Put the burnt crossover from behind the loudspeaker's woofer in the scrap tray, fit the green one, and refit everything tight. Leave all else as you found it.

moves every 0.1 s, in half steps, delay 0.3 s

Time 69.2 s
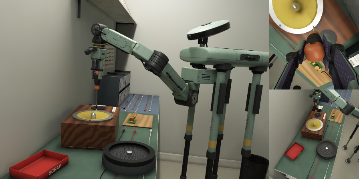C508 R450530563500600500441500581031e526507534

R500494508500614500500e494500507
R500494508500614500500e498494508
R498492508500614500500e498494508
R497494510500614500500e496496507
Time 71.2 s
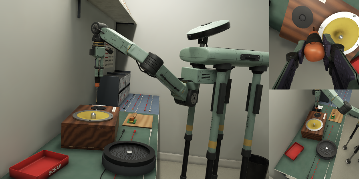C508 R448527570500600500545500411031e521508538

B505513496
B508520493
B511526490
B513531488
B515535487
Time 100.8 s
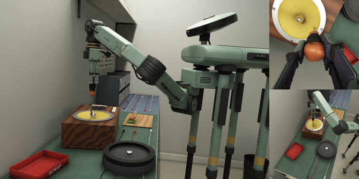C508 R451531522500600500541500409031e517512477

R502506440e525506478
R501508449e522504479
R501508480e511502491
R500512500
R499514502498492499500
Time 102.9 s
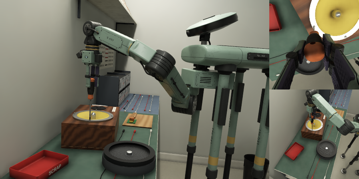C508 R451534513500600500524500597031e526506475

R500502500498380499500e498502499
R500502500498382499500e504494501
R501502498500382500500e502500501
R501502498498384499500e502498501
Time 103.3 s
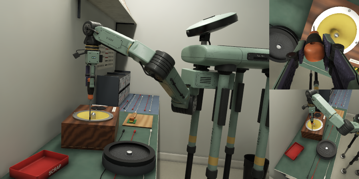C508 R451534513500600500445500584031e525507475

R500502500498382499500e498502499
R500502500498380499500e503494503
R500502500498382499500e501496502
R500502500498390499500
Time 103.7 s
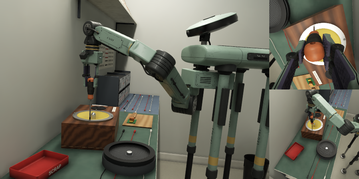C508 R451534513500600501401500516031e526506475

R498502499498428499500
R501502498500472500500
hold
hold
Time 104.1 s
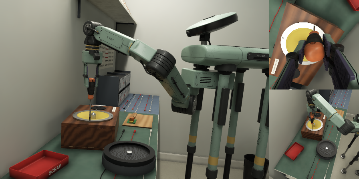C508 R451534513500600500415500447031e527505475

R500496500498500499500
R500488500498508499500
R500488500498548499500
R502494501500592500500e475532491
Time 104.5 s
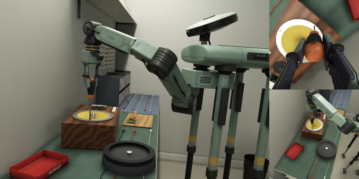C508 R451534513500600501423500437031e528504476

R500500500500616500500
R500500500500620500500
R500500500500620500500
R500500500500622500500e485520496
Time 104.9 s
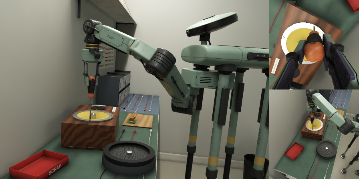C508 R451532513500600500407500464031e526506475

R498500499498620499500e494506500
R500500500498622499500e499498502
R500500500500620500500e500500500
R498500499500622500500e500500500
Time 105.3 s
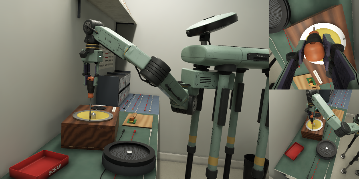C508 R451533513500600500417500556031e521513474

R498500499500622500500e500500500
R500500500500620500500e500500500
R500500500500622500500e500500500
R500500500500620500500e498500499
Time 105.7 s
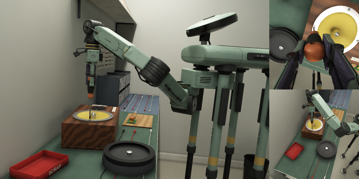C508 R451533513500600500477500597031e521513474

R499500502500620500500e498500499
R499498502500622500500e498500501
R499500502500622500500e499500502
R500500500500622500500e498500501
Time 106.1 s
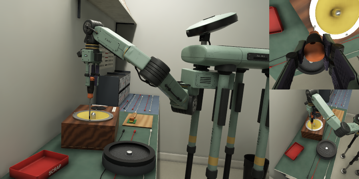C508 R451533513500600500567500574031e521513473

R500500500500620500500e500500500
R502500501500620500500e500500500
R502500501500622500500e500500500
R502500501500614500500e500500500
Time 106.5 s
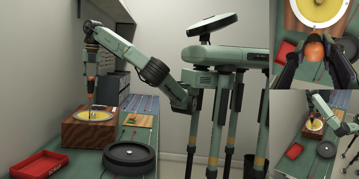C508 R451533513499600500600501508031e521513474

R500506500500572500500
R500512500500522500500
R500510500500458500500
R498504499500410500500
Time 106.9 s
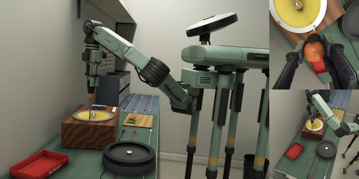C508 R451533513500600501567501426031e521514473

R498502499500382500500e527460509
R498502499500378500500
R498502499499380502500e514480504
R498504499499378502500e504494501
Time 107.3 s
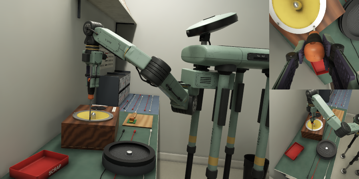C508 R451534513500600501589500455031e524510474

R498502499500380500500e500500500
R499502498499378502500e501502498
R499504498498376501500e504498499
R501504498498378501500e501500498
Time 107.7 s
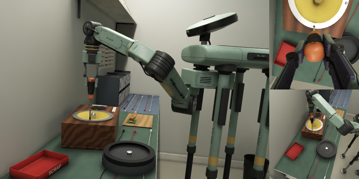C508 R451534513500600500593500538031e525507475

R501504498498376501500e504496499
R501502498498380499500e502500499
R499504498498380499500e500500500
R501504498498378499500e502498501
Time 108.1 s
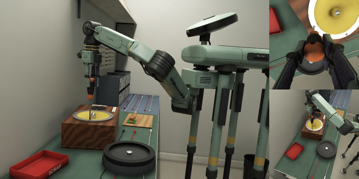C508 R451534513500600500531500595031e526507475

R501504498498378499500e500500500
R501504498498380499500e504496501
R500504500498378499500e500500500
R502504501498376499500e496506499
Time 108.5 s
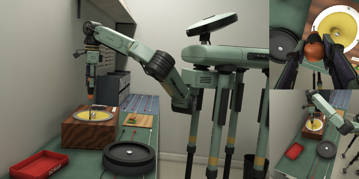C508 R451534513500600501449499586031e526506475

R500504500498380499500e498502501
R500504500501380498500e499498502
R500502500501380498500e503492503
R500502500498386499500
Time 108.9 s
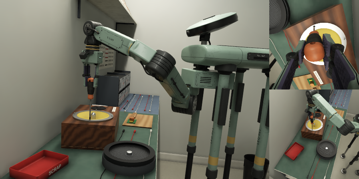C508 R451534513500600500401499517031e526507475

R500502500498424499500
hold
hold
R500504500501500498500
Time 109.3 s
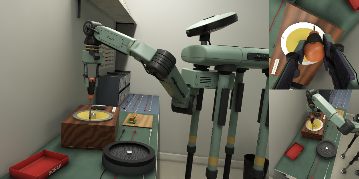C508 R451534513500600500419500441031e528503476

hold
hold
R500496500
R500488500500508500500e492506500
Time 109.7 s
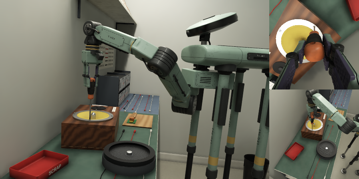C508 R451534513500600500423500437031e528503476

R501488498500548500500
R501494498500592500500
R500500500500618500500
R500500500498622499500
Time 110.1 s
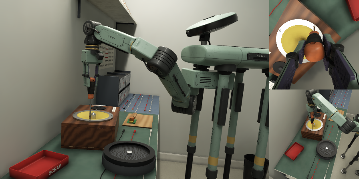C508 R451533513500600500422500438031e527503476

R500500500498624499500
R500500500500620500500e484520498
R498500499500620500500e494508498
R499500498500622500500e498500499
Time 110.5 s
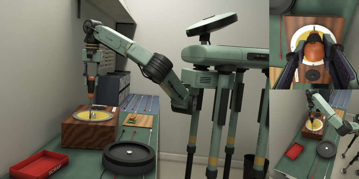C508 R451532513500600500401500517031e522512474

R500498500500620500500e500500500
R500500500500622500500e500500500
R499500502500622500500e499500502
R498500501500620500500e498500501
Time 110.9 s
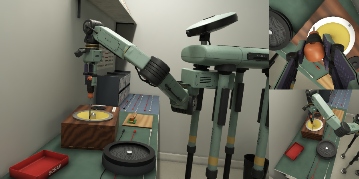C508 R451532513500600500439500579031e521513474

R499500502500620500500e500500500
R500500500500622500500e500500500
R500500500500620500500e500500500
R500500500500622500500e498500499
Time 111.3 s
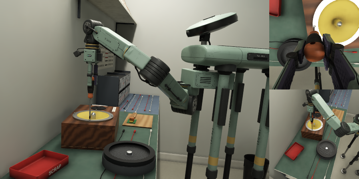C508 R451532513500600500530500595031e521513474

R499500502500620500500e498500499
R501500502500622500500e500502500
R500500500500620500500e500500500
R500498500500622500500e500500500
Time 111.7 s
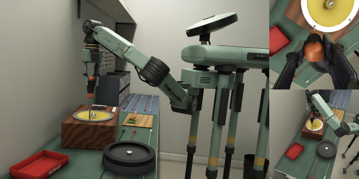C508 R451533513500600500592500539031e521513474

R500498500500622500500e500500500
R502502501500612500500e500500500
R502506501500574500500
R500512500500522500500
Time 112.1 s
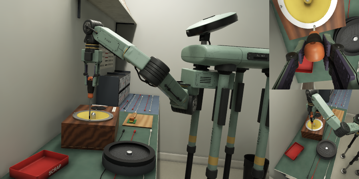C508 R451532513500600500590500456031e521513474

R500510500500458500500
R498504499500410500500
R498502499500384500500e527462509
R498502499500378500500
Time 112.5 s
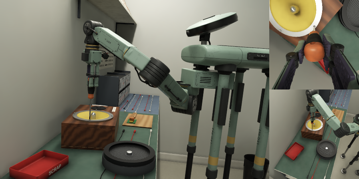C508 R451534513500600500567500426031e521513473

R498502499500376500500e515480506
R498502499500380500500e506494502
R498502499500380500500e501500498
R501502498498378501500e501502496
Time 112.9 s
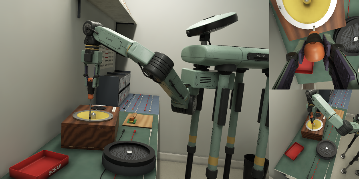C508 R451534513500600500600500497031e525507475

R501502498498380501500e504498499
R499502498499376502500e502502499
R499502498500380500500e504496501
R501502498498378499500e500500500
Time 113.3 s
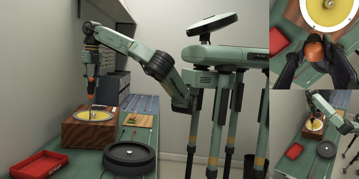C508 R451534513500600500568500573031e525507475

R501502498498378499500e502500499
R501502498498378499500e502498501
R501502498498378499500e500500500
R502502501498380499500e501502498
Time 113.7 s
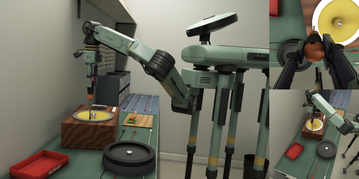C508 R451534513500600501490499599031e526507475

R502502501498380499500e498502499
R500502500498378499500e498502499
R500502500498378499500e501498502
R500502500499380498500e500502500
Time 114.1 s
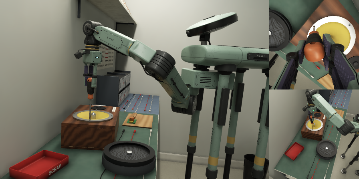C508 R451534513500600501418500557031e526507475

R500502500498380499500e505492503
R500502500498388499500
R502502501500424500500
R500502500500468500500
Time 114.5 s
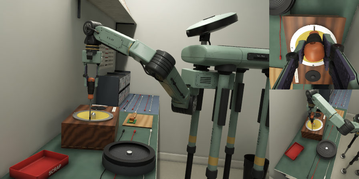C508 R451534513500600500403500476031e526506475

hold
hold
R500496500
R500488500500510500500e492506500
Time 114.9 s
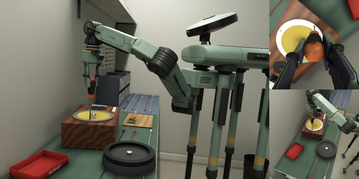C508 R451534513500600500423500436031e528503476

R500488500500548500500
R501494498498592499500
R501500498498616499500
R500500500501622498500
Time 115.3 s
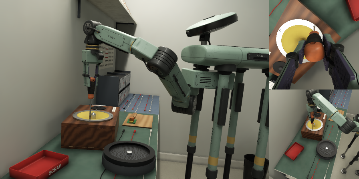C508 R451532513500600500419500441031e527505476

R500500500501620498500
R498500499500622500500e485522496
R498500499500620500500e496508499
R500500500500620500500e500500500
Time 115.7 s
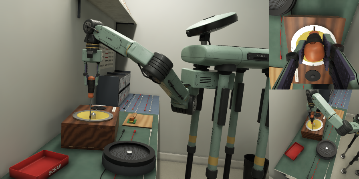C508 R451532513501600500401500517031e522512474

R500500500500620500500e500500500
R498500499500622500500e500500500
R498500501500622500500e500500500
R499500502500620500500e500500500
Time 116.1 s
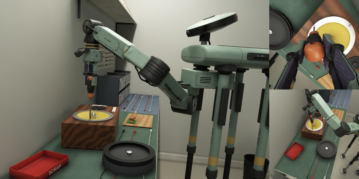C508 R451532513500600500448500585031e521513474

R499500502500622500500e500500500
R500500500500622500500e500502500
R500498500500622500500e500500500
R499500502500622500500e500500500
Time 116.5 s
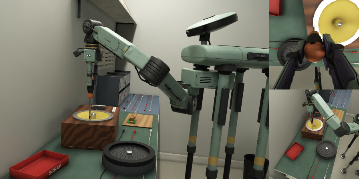C508 R451532513500600500519500598031e521513474

R499500502500622500500e500500500
R499500502500624500500e500502500
R502498501500622500500e500500500
R502498501500620500500e500500500
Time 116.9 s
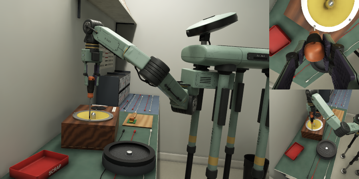C508 R451532513500600500592500540031e521513474

R502500501500620500500e500500500
R500502500501614498500e500500500
R500506500500576500500
R500512500500522500500
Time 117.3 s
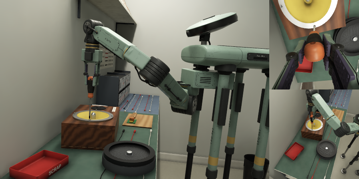C508 R451532513499600500594501467031e521513474

R500510500500458500500
R498504499500408500500
R498502499500384500500e527462507
R498502499500380500500
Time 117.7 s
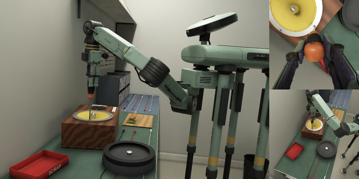C508 R451534513500600500567500426031e521513473

R498502499500380500500e515480506
R498502499499378502500e506494502
R499502498499380502500e502502499
R499502498499378502500e501502498
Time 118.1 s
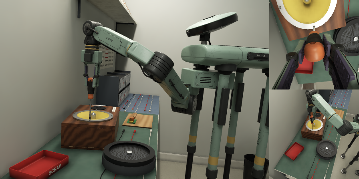C508 R451534513500600500599500486031e525507475

R499502498499378502500e504498499
R501502498498378501500e501500498
R501502498498380501500e504496499
R501502498498378499500e502500499
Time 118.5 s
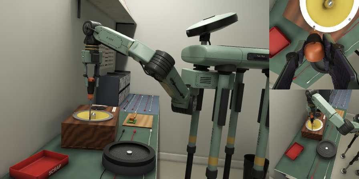C508 R451534513500600500568499573031e525506475

R501502498498376499500e502500499
R501502498498380499500e502500501
R501502498498378499500e499504498
R501502498498380499500e500502500
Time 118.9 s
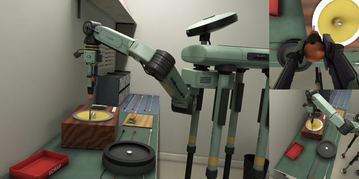C508 R451534513500600501500499600031e526506475

R500502500498378499500e500500500
R502502501498378499500e500500500
R502502501498378499500e502496501
R502502501498378499500e500502500
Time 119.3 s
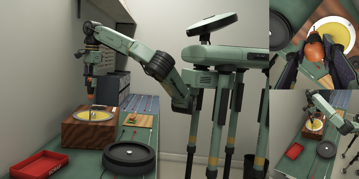C508 R451534513500600501418500558031e526506475

R500502500499378498500
R500502500501386498500e510480509
R500502500500426500500
R502502501498470499500
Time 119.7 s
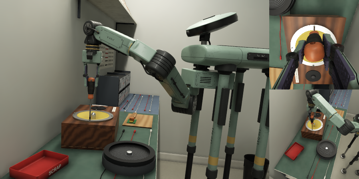C508 R451534513500600500403500475031e526506475

hold
hold
R501496498
R501488498501508498500
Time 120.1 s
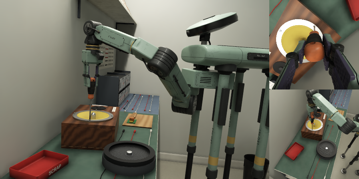C508 R451534513500600500423500436031e528503476

R500488500501548498500e482518497
R500494500500592500500e474534489
R498500499500616500500
R499500498500622500500
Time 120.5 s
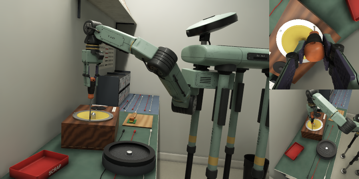C508 R451532513500600500420501440031e527504476

R500500500500622500500
R500500500500620500500e488516497
R498500499500620500500e498504499
R498498499500622500500e502498501
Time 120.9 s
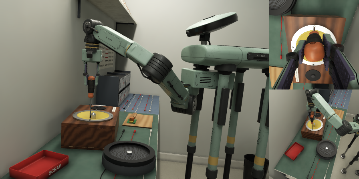C508 R451532513500600500400500506031e523510474

R498500499500622500500e502500501
R500500500500624500500e500500500
R500500500500622500500e500502500
R499500502500622500500e500502500
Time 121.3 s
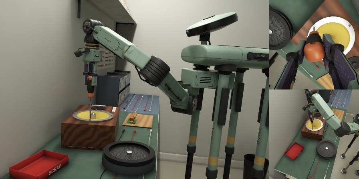C508 R451532513500600500447500585031e521512474

R498500501500620500500e500500500
R498500501500622500500e500500500
R499500502500620500500e500502500
R499500502500622500500e500502500
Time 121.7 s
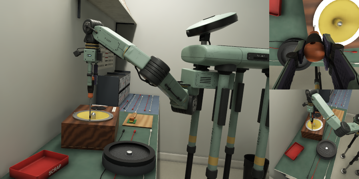C508 R451532513500600500520500598031e521513474

R499498502500622500500e500500500
R501498502500622500500e500500500
R502500501500622500500e501502498
R502500501500622500500e502500499
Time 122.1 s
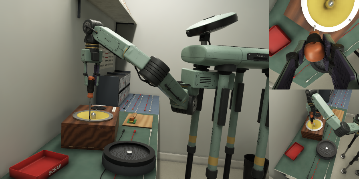C508 R451532513500600500587500550031e521513474

R502500501500620500500e500500500
R502502501500616500500e500500500
R500506500500576500500
R500510500500522500500
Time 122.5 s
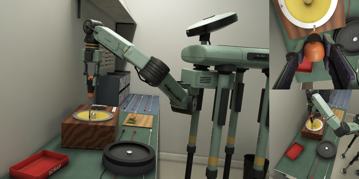C508 R451532513499600500594501467031e521513474

R500510500500456500500
R498504499500408500500
R498502499500382500500e527460509
R498502499500376500500
